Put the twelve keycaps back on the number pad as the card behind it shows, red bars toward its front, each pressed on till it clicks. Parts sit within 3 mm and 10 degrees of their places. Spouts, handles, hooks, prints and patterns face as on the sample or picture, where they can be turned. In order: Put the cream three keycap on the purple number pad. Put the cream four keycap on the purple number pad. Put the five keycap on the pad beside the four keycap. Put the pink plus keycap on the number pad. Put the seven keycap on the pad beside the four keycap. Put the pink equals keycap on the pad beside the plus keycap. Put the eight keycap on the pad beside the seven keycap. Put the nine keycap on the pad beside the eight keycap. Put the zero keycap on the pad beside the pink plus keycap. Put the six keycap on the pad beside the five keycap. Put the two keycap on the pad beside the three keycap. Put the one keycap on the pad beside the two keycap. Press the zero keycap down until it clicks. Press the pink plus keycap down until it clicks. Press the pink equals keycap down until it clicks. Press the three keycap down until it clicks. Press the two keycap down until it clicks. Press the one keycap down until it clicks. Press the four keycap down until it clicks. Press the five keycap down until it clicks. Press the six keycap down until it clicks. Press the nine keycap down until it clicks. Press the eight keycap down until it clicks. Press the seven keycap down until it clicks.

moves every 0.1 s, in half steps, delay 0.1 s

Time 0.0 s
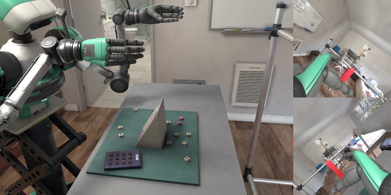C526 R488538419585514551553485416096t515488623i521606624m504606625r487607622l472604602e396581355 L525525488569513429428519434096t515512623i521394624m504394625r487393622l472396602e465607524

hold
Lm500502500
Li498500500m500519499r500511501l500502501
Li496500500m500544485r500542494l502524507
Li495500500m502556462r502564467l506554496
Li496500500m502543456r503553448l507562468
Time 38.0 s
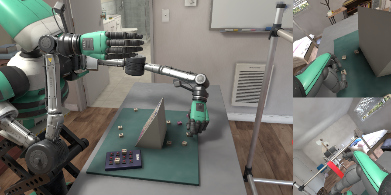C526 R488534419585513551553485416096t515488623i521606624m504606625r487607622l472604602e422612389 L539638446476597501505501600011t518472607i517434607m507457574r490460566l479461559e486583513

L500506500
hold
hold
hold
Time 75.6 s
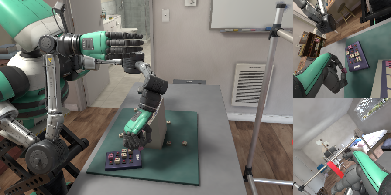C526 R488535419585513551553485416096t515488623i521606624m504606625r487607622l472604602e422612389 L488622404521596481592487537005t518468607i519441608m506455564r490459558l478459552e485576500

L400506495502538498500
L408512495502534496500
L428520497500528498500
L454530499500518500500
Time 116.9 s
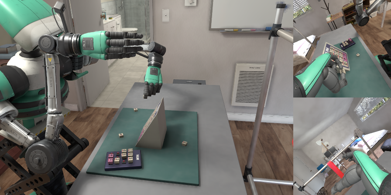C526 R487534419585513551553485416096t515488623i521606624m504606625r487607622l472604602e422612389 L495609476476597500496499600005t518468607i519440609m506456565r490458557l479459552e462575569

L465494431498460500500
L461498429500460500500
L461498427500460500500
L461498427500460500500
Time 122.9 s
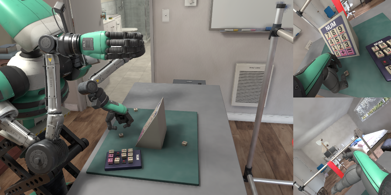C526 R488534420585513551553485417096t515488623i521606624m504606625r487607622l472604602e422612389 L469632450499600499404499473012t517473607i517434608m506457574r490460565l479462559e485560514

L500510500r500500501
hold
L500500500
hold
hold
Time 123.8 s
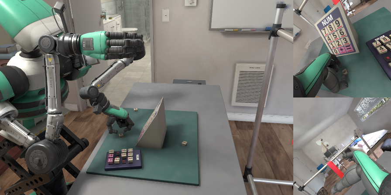C526 R488534419585513551553485416096t515488623i521606624m504606625r487607622l472604602e422612389 L469637450499600500403499474012t517473607i517434608m506457574r490460566l478461560e486562514

L500514500
hold
L500502500
hold
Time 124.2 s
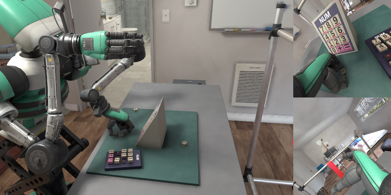C526 R488534419585513551553485416096t515488623i521606624m504606625r487607622l472604602e422612389 L469640450499600500404499474012t517473607i517434608m506457574r490460566l478461560e486564513

hold
Lt500495499i501505500
hold
Lt500495500
Li500505500
Li500505500
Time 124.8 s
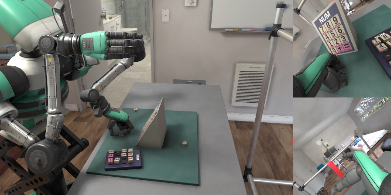C526 R488534419585513551553485416096t515488623i521606624m504606625r487607622l472604602e422612389 L469640450499600500404499474006t517468606i518438608m506457574r490460566l478461560e486564513

Li500502500
Lt500500498i500501498r500500499
Lt501498498i501503498m500500497r500500497l501500497
L500498502
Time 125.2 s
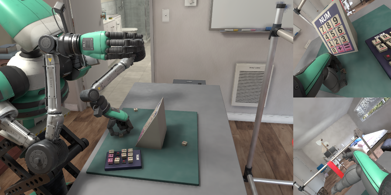C526 R488534419585513551553485416096t515488623i521606624m504606625r487607622l472604602e422612389 L469640450499600499404499474005t517468607i518440608m506457574r490460566l478461560e486564513

L500490500t501496499i501504499m500500497r500500497
L500478500500502500500t500496498m500500497r500500497l500500498
L498468500500504500500i500505498m500500497r500500497l500500498
L500466496500510502500m500500497r500500497l500500498
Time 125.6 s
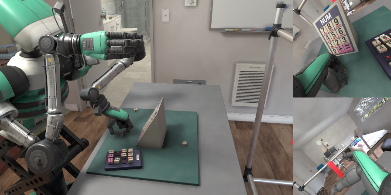C526 R488534419585513551553485416096t515488623i521606624m504606625r487607622l472604602e422612389 L469637450499600499403499474004t518468607i519440608m506457570r490460562l479461557e486563514

L501474486500518502500m500500497r500500497l500499498
L504484478500526502500e497482508
L504488472500532502500i501505498m500499497r500499498l500499498e497482508
L506488470500534502500e497486510
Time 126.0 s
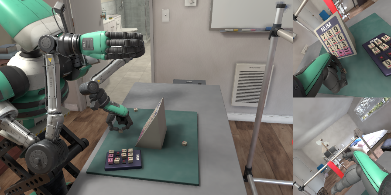C526 R488534420585513551553485416096t515488623i521606624m504606625r487607622l472604602e422612389 L469632448498600500401498486004t518468607i518440608m506457566r490460559l479460554e485560516

L506488466500536502500
L506490466500538504500r499498499l500499499
L507492464498538504500
L507492464498538504500
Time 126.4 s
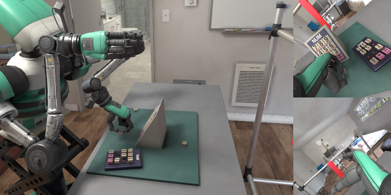C526 R487534419585513551553485416096t515488623i521606624m504606625r487607622l472604602e422612389 L471630441496600501401496512005t518468607i518440608m506456564r490459558l478459552e485558517

L507492464500538504500
L504492466500538502500e498494504
L504492466500538502500e498490504
L504492466500538502500
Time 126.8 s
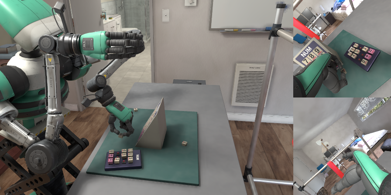C526 R488534419585513551553485416096t515488623i521606624m504606625r487607622l472604602e422612389 L472628434494600502408494539005t518468607i518440608m506456564r490458557l478458552e485557519

L507492464500538504500
L506496466502538504500
L506496466502538502500
L504494466502538502500
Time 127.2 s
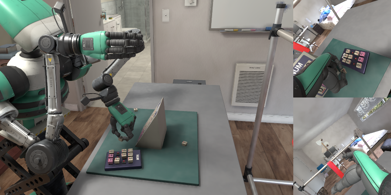C526 R488534419585513551553485416096t515488623i521606624m504606625r487607622l472604602e422612389 L473627427493600505423491563005t518468607i518440608m506456564r490458557l478458552e485557519

L504494466502538502500
L504496466500538502500t499497498i501505497
L504498466500538502500e501502486
L504498466502538502500e500498478
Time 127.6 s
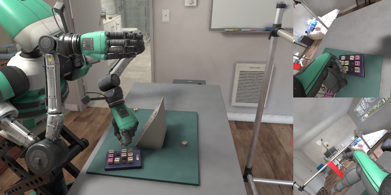C526 R488534419585513551553485416096t515488623i521606624m504606625r487607622l472604602e422612389 L474626419493599509443489581005t518468607i518440608m506456564r490458557l478458552e485558517

L506496466502536500500
L506498466502536500500
L504500466502538500500
L504502468502536500500
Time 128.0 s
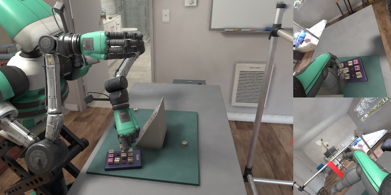C526 R487534419585513551553485416096t515488623i521606624m504606625r487607622l472604602e422612389 L475626412495599512467487593005t517468607i518440608m506456564r490458557l478458552e485559512

L504504470502532500500
L502508476502528500500
L501512482502522500500
L501516490502512500500
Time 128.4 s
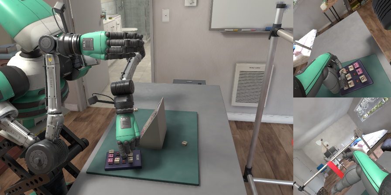C526 R488534419585513551553485416096t515488623i521606624m504606625r487607622l472604602e422612389 L476627406498599515490485598005t517468607i518440608m506456564r490458557l478458552e485562506

L500516496500504500500
L500512500
L500506502
hold
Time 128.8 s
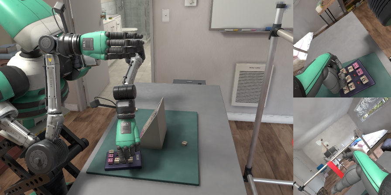C526 R488534419585513551553485416096t515488623i521606624m504606625r487607622l472604602e422612389 L476630405499599516496484599005t517468607i518440608m506456564r490458557l478458552e485565504

L500500500
L500500500
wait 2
L498504500500498502500
L498510500500494502500
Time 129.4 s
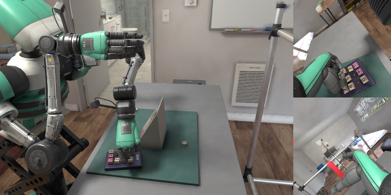C526 R488534419585513551553485416096t515488623i521606624m504606625r487607622l472604602e422612389 L476631405499599515495485599005t517468607i518440608m506456564r490458557l478458552e486565505

L498514500e500500498
L498512500e500500498
L500508500e500500498
L500506502
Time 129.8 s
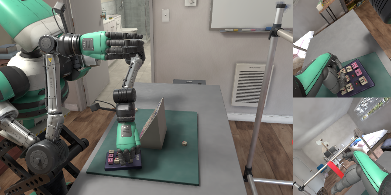C526 R488535419585513551553485416096t515488623i521606624m504606625r487607622l472604602e422613389 L476633405497599515493485599005t517468607i518440608m506456564r490458557l478458552e486565504

L500504502
hold
L500502500
hold
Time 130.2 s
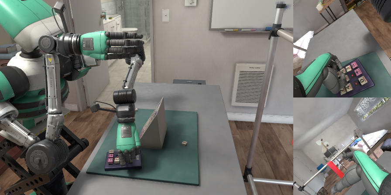C526 R488534419585513551553485416096t515488623i521606624m504606625r487607622l472604602e422612389 L476634405497599515493485599005t517468607i518440608m506456564r490458557l478458552e486565504

hold
hold
L500498500t500498499i500503499
L500496500t500501500i500501500
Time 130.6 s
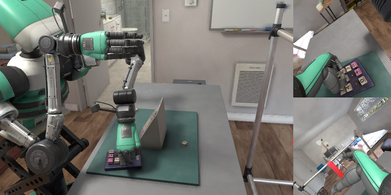C526 R488534419585513551553485416096t515488623i521606624m504606625r487607622l472604602e422612389 L476634405497599515493485599005t517468607i518440608m506456564r490458557l478458552e486566504

L500494500i500499500
L500492500t500502500i500498500
L500488500t500503500i500497500
L500482500t500503500i499494500m500501504r500501504l500501502
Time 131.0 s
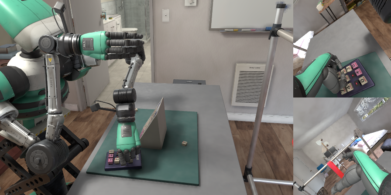C526 R488534419585513551553485416096t515488623i521606624m504606625r487607622l472604602e422612389 L476633405497599515493485599007t517470607i518439608m506456564r490458557l478458552e486565504

L508472499500504500500m500500506l501503503
L522464496498508500500m500500506l500501503
L551474490496514500500m500500506r500500502
L579488486496520500500r500500502l500500502
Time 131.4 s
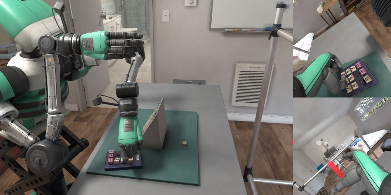C526 R487534419585513551553485416096t515488623i521606624m504606625r487607622l472604602e422612389 L480627404498599514497486599012t517472607i517434608m506456570r490459561l478460555e486564505

L599500485496524500500e499530480
L607500486494524500500r500500502e496530472
L608502498492526499500m500500501r500500502l501500502e496534472
L605504515492530499500r500500502e494532473
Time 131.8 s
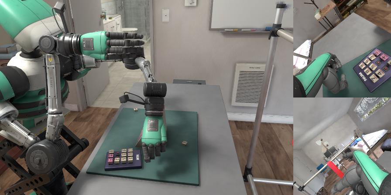C526 R488534419585513551553485416096t515488623i521606624m504606625r487607622l472604602e422612389 L500627401500599511514489598012t517472607i517434608m506456573r490459563l478461557e485570501

L599506541492532499500
L590504562492530499500r500501501l500500502
L574508581492528499500r500501501
L564508589492528499500
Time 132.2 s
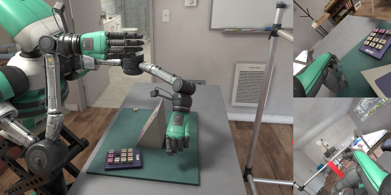C526 R488534419585513551553485416096t515488623i521606624m504606625r487607622l472604602e422612389 L520628410501600505535495594012t517472607i517434608m506457574r490459565l478461559e485576498

L554508588494526502500
L545512579496522502500
L534516561498516500500
L521520540500510500500
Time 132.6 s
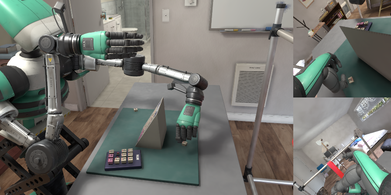C526 R488534419585513551553485416096t515488623i521606624m504606625r487607622l472604602e422612389 L531630427500600500550500586012t517472607i517434608m506457574r490460566l478461560e485579502

L509518519500506500500
L504516506e498500494
L500510500e500496496
L500504500
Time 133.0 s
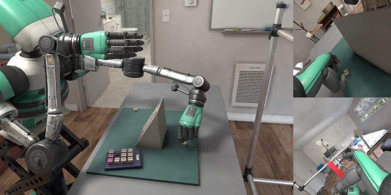C526 R488534419585513551553485416096t515488623i521606624m504606625r487607622l472604602e422612389 L533634431500600499554501584012t517472607i517434608m506457574r490460566l478461560e485581502

hold
hold
hold
L498508500
L498518500
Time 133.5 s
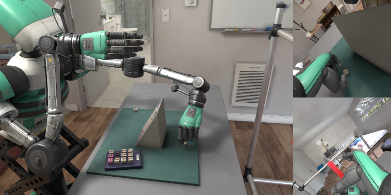C526 R488534419585513551553485416096t515488623i521606624m504606625r487607622l472604602e422612389 L533635431500600499553500585012t517472607i517434608m506457574r490460566l478461560e485580501

L500524500
L500520500
L500512500
L498506500
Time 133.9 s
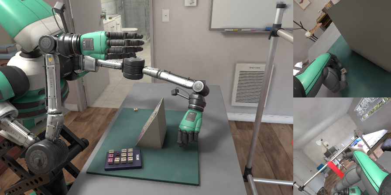C526 R488535419585513551553485416096t515488623i521606624m504606625r487607622l472604602e422612389 L533639431500600499553500585012t517472607i517434608m506457574r490460566l478461560e485582501

hold
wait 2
Lt500495500i501505500
hold
Li500505500
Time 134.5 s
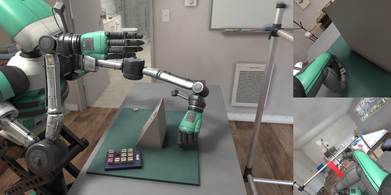C526 R488534419585513551553485416096t515488623i521606624m504606625r487607622l472604602e422612389 L533640431500600499553500585011t517471607i517434608m506457574r490460566l478461560e484583501

Li500505500
Li500505500
Lt500503499i500501499
Lt500500498i500502498m500500498r500500499l501500499
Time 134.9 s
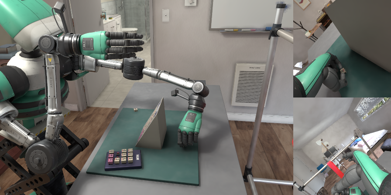C526 R488534419585513551553485416096t515488623i521606624m504606625r487607622l472604602e422612389 L533640431500600499553500585005t517468607i518440609m506457574r490460566l478461560e484583501

Lt501498498i501502498m500500497r500500497l501500497
L500496500t501496499i501504499m500500497
L500490500m500500497r500500497
L500480500m500500497r500500497l500500498
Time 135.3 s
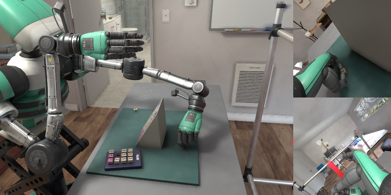C526 R488534419585513551553485416096t515488623i521606624m504606625r487607622l472604602e422612389 L533640431500600499553500585005t518468606i519440608m506456572r490460563l479461557e484583501

L500468500i501505498m500500497l500500498
L494458494500498502500i500505498m500500497r500500497l501499498
L483456481500494502500m500500497r500499497l501499498
L469460462498490502500
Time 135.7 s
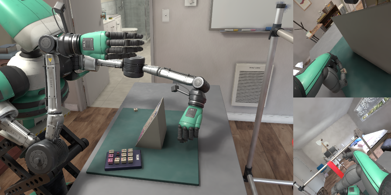C526 R488534419585513551553485416096t515488623i521606624m504606625r487607622l472604602e422612389 L533634430500600499553501585005t518468607i519441608m506456568r490460560l479460555e485580502

L454470443496486502500m500499498l500499498e505488518
L443478428496484502500
L435484421496482502500t499496497m500499499r500499499
L432484419494480502500
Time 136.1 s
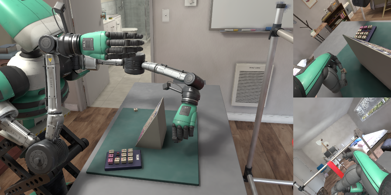C526 R488534420585513551553485416096t515488623i521606624m504606625r487607622l472604602e422612389 L524627420499600498545503589005t518468607i518441608m506456565r490459558l479459553e486578505

L427486423494480502500e500492498
L420488434494478504500e502488506
L411488450494476504500e503484520
L406490473492474501500e505480538
